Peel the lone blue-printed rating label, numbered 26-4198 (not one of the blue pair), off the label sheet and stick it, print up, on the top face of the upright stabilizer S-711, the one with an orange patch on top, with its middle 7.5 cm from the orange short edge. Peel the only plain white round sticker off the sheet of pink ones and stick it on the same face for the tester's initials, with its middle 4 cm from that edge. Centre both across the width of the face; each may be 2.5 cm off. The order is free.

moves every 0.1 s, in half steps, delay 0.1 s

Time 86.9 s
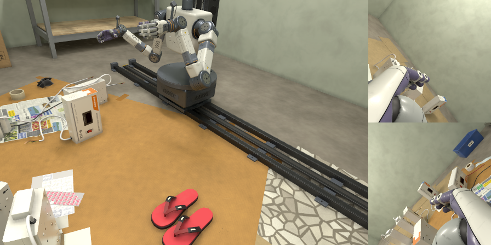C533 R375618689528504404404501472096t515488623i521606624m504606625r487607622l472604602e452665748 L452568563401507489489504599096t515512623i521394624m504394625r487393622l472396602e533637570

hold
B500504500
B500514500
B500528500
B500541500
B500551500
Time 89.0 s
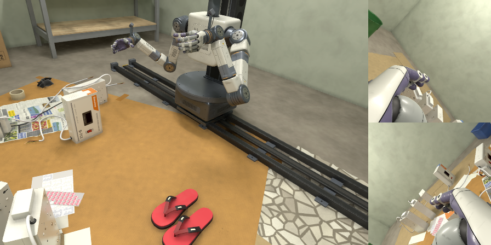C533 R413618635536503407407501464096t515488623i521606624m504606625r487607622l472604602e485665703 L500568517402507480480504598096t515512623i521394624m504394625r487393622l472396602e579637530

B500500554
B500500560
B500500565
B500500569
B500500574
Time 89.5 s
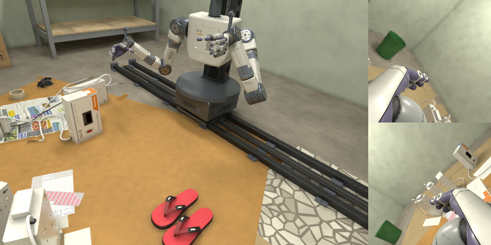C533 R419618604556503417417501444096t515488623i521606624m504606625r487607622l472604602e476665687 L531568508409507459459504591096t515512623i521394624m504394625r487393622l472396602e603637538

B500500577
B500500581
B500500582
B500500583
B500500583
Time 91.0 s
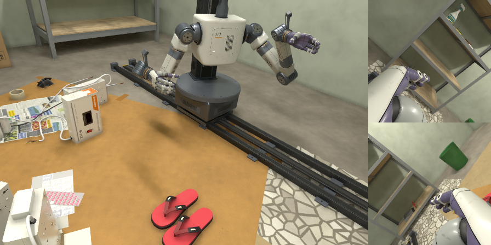C533 R500618517599503487487501401096t515488623i521606624m504606625r487607622l472604602e475665614 L645568538471507405405504529096t515512623i521394624m504394625r487393622l472396602e671637612

B500500538
B500500530
B500500523
B500500515
hold
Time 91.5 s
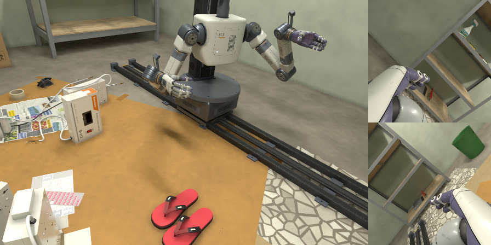C533 R516618512600503499499501400096t515488623i521606624m504606625r487607622l472604602e481665603 L658568549483507402402504518096t515512623i521394624m504394625r487393622l472396602e675637628

hold
hold
hold
hold
R500506500e500506500 L500506500e500506500
R500520500e500520500 L500520500e500520500
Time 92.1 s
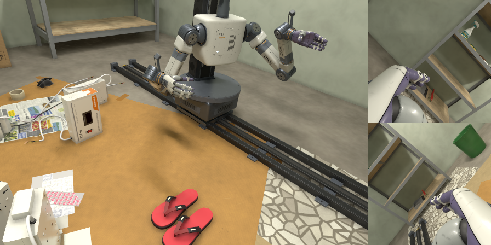C533 R517618511600504499499501400096t515488623i521606624m504606625r487607622l472604602e481665603 L659568550483507402402504517096t515512623i521394624m504394625r487393622l472396602e675637629

R500536500e500536500 L500536500e500536500
R500550500e502546503 L500550500e498548504
R500556500e503548505 L500556500e497554510
R500554500e503546505 L500554500e497552507
R500546500e500544500 L500544500e500544500
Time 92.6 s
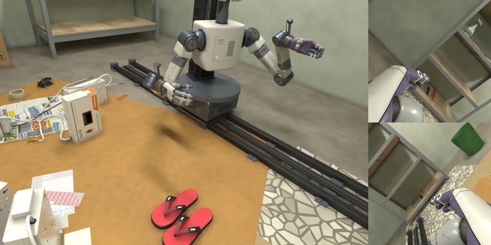C533 R517629511600503499499501400096t515488623i521606624m504606625r487607622l472604602e482674603 L659580550483507402402504517096t515512623i521394624m504394625r487393622l472396602e675647631

R500544500e500544500 L500544500e500544500
R500544500e500544500 L500544500e500544500
R500542500e499544498 L500542500e500542497
R500534500e497542495 L500534500e503536490
R500522500e494534492 L500524500e504526488
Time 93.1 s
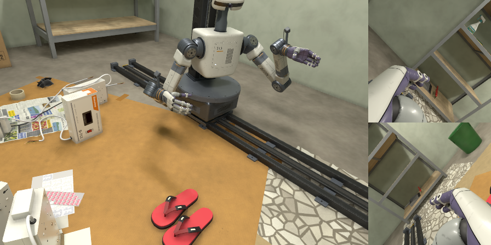C533 R517640511600503499499501400096t515488623i521606624m504606625r487607622l472604602e482685603 L659591550483507402402504517096t515512623i521394624m504394625r487393622l472396602e675658631

hold
L500500500
hold
hold
hold
hold
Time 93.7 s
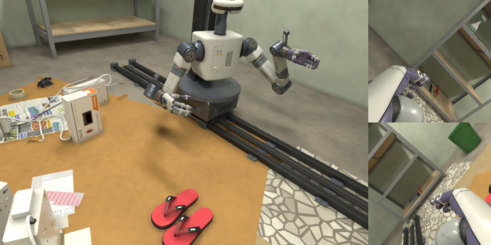C533 R517642511600503499499501400096t515488623i521606624m504606625r487607622l472604602e481690602 L659593550483507402402504517096t515512623i521394624m504394625r487393622l472396602e675662629

Rt515509502i501506498m500502500
Rt545536498i502518491m500514497r499507498l499501499
Rt558565481i504527484m500523494r498516493l497504498
Rt539585461i504530477m500534485r496530483l493511492
Rt500580454i503519484m501528484l490519483
Rt479552469m501520484r497519484l492513488
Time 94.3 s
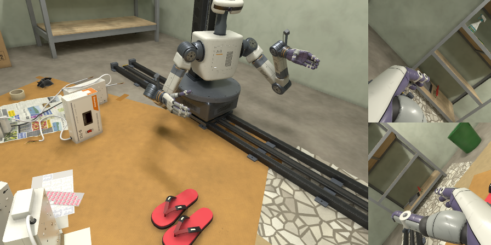C533 R517642511600503499499501400066t578551605i525633608m504632618r485625614l469608600e481690602 L659593550483507402402504517096t515512623i521394624m504394625r487393622l472396602e675662629

Rt479523488i501503496m500510490r499509492
Rt488507498i501503496m500505495r499506494l498502497
R497502500l499502497
R470510496503510490500t498501499i500503496
R437522493505520482500r500500499
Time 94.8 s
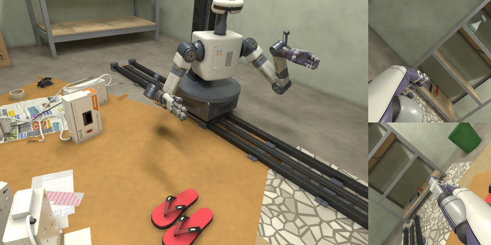C533 R517642511600504499499501400029t556603575i527641600m504653602r482644599l461620589e481690602 L659593550483507402402504517096t515512623i521394624m504394625r487393622l472396602e675662629

R417530490508526477500r500500499
R414530490508528477500r500501498
R414530490507528475500r500503496
R414532490507528475500
R417532490508528477500
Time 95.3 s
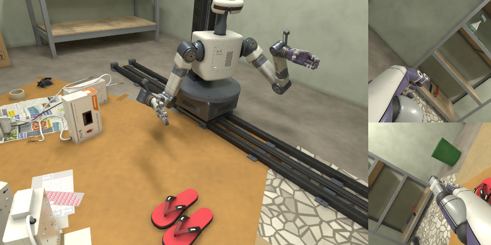C533 R497648508597486478479509403028t556604574i526641600m504653602r483642602l461620589e487692610 L659593550483507402402504517096t515512623i521394624m504394625r487393622l472396602e675662629

R417530490508528477500
R420530490507528475500
R420532490507528475500
R420532490507528475500e502498510
R419532489508528477500e490496514
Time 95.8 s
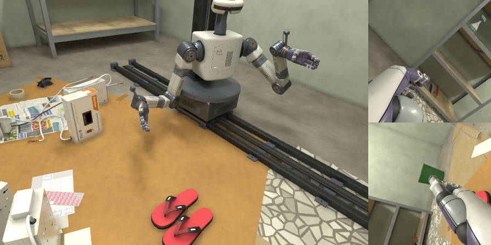C533 R476655505583469454460522411028t556604574i526641600m504653602r483642601l461620589e491693612 L659593550483507402402504517096t515512623i521394624m504394625r487393622l472396602e675662629

R419534489508528477500e493498507
R420534490508528477500
R421532489507528475500r500499500
R421532489507528475500r499503496
R421534489507528475500
